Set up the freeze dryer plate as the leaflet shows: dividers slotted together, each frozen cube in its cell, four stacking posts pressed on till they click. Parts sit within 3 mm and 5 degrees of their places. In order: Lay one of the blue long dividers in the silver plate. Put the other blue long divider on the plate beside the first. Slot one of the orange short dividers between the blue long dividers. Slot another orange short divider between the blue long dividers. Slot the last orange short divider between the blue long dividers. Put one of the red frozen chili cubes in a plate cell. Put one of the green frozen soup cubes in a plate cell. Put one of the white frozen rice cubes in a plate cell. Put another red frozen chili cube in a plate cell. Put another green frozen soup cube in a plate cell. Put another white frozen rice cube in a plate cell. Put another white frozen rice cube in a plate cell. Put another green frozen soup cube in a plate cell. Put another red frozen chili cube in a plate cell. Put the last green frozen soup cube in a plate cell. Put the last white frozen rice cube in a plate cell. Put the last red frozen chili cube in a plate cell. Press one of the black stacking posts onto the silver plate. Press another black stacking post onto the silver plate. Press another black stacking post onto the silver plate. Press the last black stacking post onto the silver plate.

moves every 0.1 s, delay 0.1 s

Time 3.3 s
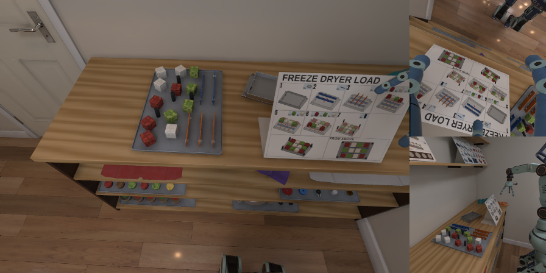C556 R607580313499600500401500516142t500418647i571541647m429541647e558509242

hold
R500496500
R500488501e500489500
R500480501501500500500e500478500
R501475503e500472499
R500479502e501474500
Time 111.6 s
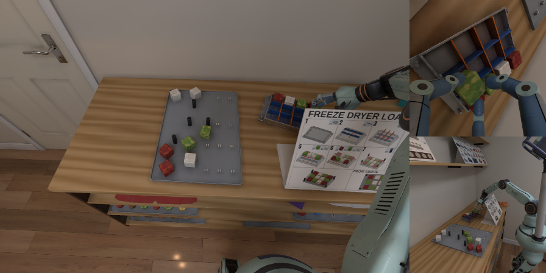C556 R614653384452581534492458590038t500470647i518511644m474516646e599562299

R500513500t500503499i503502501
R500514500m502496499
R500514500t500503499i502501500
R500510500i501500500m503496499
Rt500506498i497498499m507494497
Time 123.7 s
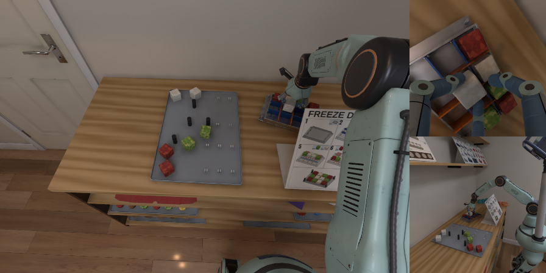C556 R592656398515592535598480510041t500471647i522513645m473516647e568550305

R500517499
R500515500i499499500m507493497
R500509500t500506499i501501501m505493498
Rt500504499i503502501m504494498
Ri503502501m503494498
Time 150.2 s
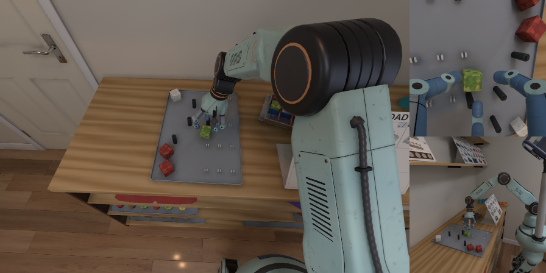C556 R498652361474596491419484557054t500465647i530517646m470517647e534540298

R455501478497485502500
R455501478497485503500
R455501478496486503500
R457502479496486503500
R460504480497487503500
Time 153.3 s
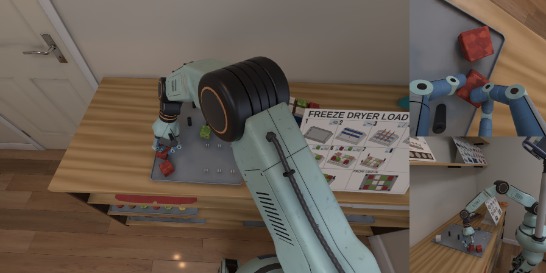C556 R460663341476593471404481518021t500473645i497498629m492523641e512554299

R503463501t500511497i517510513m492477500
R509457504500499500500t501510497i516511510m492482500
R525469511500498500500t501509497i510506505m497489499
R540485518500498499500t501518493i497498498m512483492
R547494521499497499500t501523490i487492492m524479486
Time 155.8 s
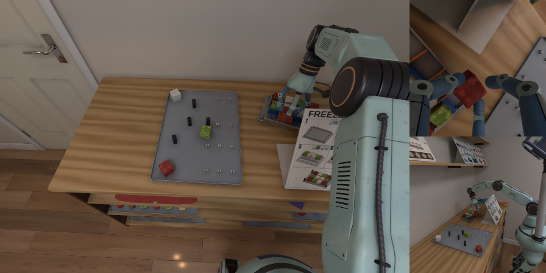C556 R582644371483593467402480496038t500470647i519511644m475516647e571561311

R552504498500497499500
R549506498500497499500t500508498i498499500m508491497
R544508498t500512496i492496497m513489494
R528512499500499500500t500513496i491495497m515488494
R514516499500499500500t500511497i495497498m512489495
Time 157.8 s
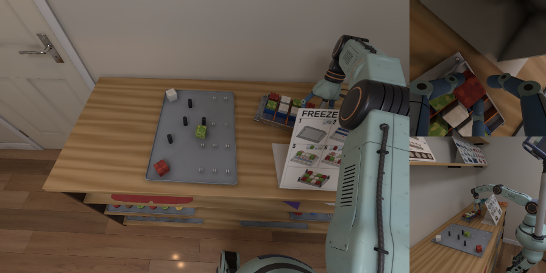C556 R604651370485593466402481491040t500470647i520512644m474516647e583575312

R484500501t500512496i493496497m512488494 B501485501
R484499501 B501485501
R485499500t500511497i497498499m511488495 B502485500
R485500501t500509497i501500501m509488496 B502485500
R486500502t500508498i504502502m506489497 B502486500
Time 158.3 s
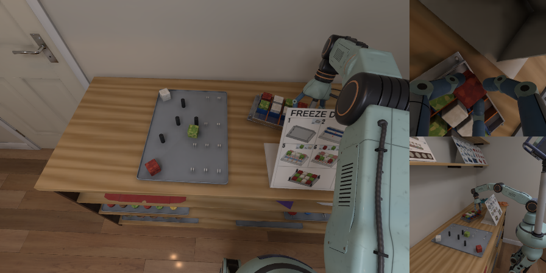C556 R595651371485593466402481491034t500471646i514509642m476516646e578570313

R487499500t500506498i505503502m504491498 B501487500
R487499500t500505499i506503502m503492498 B501488500
R489500500t500504499i505503502m503494499 B501490500
R492500501 B501492500
R494500501t500506498i501501500m506494497 B501494500
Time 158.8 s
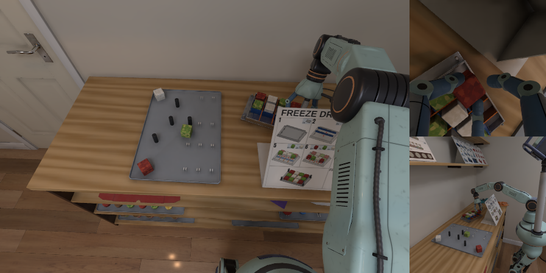C556 R589652371485593466402481491041t500470647i521512645m474516647e575568313

R495500500m506493497 B501496500
hold
Rt500507498i497498499m508492497
Rt500510497i495497498m511490496
Ri495497498
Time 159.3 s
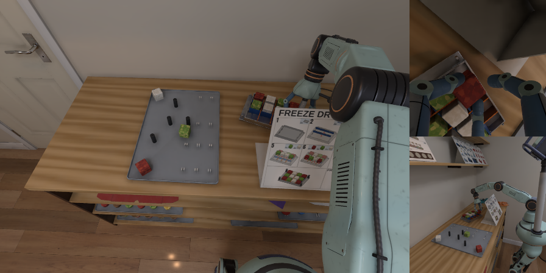C556 R587652371485593466402481491040t500470647i521512644m474516647e574567312

Rt500509497i497498499m509490496
Rt500507498i501501501m506490497
Rt500506498i504502502m503492498
Rt500504498i505503502m502493498
Rt500504499i505503502m502494499
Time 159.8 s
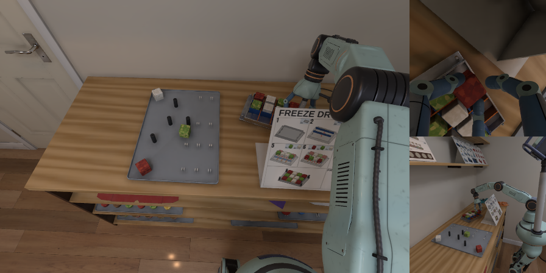C556 R587652371485593466402481491039t500470647i519511644m475516647e574567312

Rm504495498
R500500500t500507498i499499499m508493497
R501507500498500501500t500510497i494496497m512491495
R503515501497500503500t500509497i494497498m511491496
R504519502497500503500i496498499m509490496
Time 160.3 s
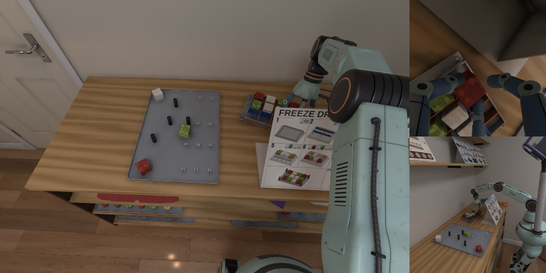C556 R587654371484592464403480491038t500470647i519511644m475516647e575569313

R502517501t500508498i500500501m506490497
R500515500t500506498i503502501m504491498
R500514499t500505499i505503502m502492499
R500510500t500504499m502494499
Rt500503499i504502501m502495499
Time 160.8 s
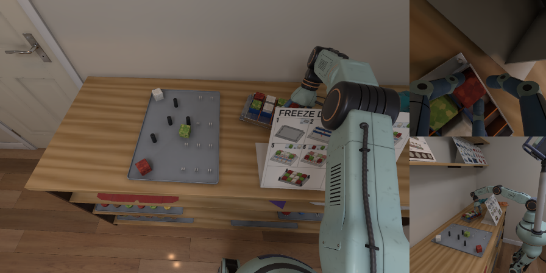C556 R588662371482591462403478491040t500470647i520512645m474516647e576578315

Ri503502501
Rm503496498
Rt500505499i500500499m505494498
Rt500507498i496498499m508492497
Ri495497498m508493497
Rt500503499i499499500m503497499
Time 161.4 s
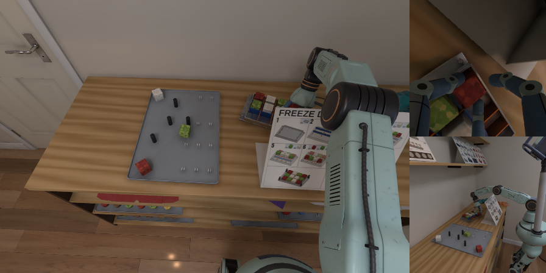C556 R588663372482591462403478491042t500470647i523513645m474516647e576578316

R500499499t500499500i503502501m499500500
R500497499t500497500i506504501m496501500
R500494500t500495500i507504501m495502500
R500486500t500496500
R499478500i504502501
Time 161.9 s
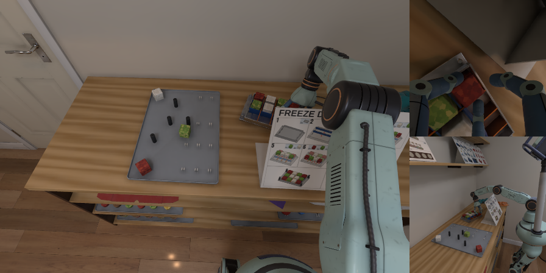C556 R588661371482591462403478491047t500467647i525515646m472517647e576577315

R488475499i503502501m499500500
R474477498500499500500
R460485497500497500500i502501500
R452495497500497500500
R449500497501498499500
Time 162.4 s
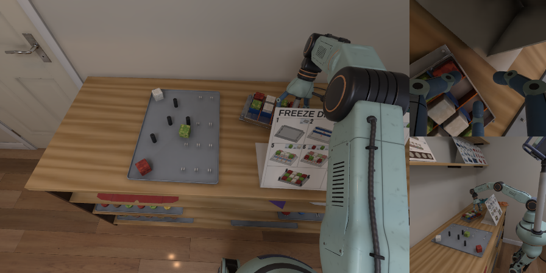C556 R577650371483591462403478489054t500465647i529517647m469518647e570566313

R448501497501497500500m500499499
R447501497500497500500
R448502497500498500500
R449501497501497500500
R449501496501497500500
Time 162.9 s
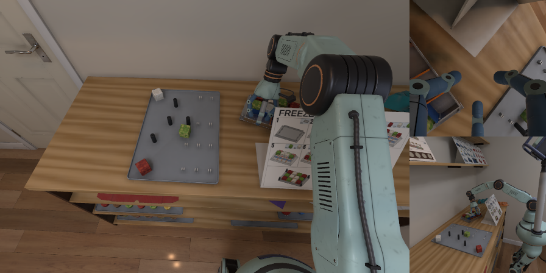C556 R549651369486592462403479484054t500465647i530518646m470517646e555560312

R448501496501497500500
R448502497500498500500
R448501497500498500500
R448501497501497500500
R448501497501497500500
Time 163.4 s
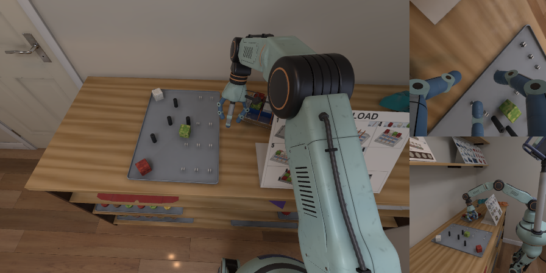C556 R521651367489592463404480479054t500465647i530518646m469517646e540559311

R449502497500497501500
R448502497500497501500
R449501497501498500500
R452503497501498500500
R457505496500498500500
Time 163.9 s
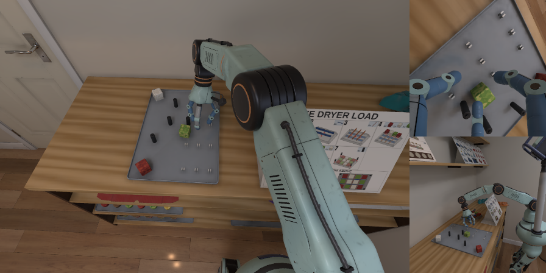C556 R492652365492593463406481473054t500465647i530518646m469517646e524566311

R469510498
R484515499
R495512500
hold
hold
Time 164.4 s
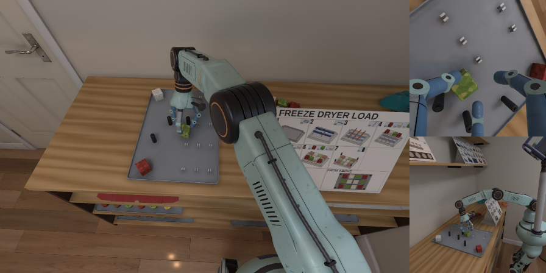C556 R478657364493593463406481471054t500464647i530518646m469517646e517575311

R500507501500499500500t500499499i502501500m499501500
R500514502
R500516502t500499500
R500513501
R500508500
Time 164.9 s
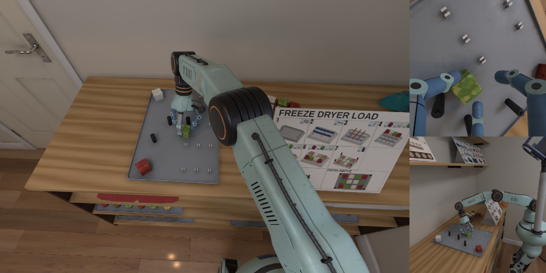C556 R478662365493593463406481471057t500464646i532518646m469518646e516579312

hold
hold
Rt500505500i496498500m504498500
hold
Rt500506500i496497500
Rt500505500i496497500m504498500
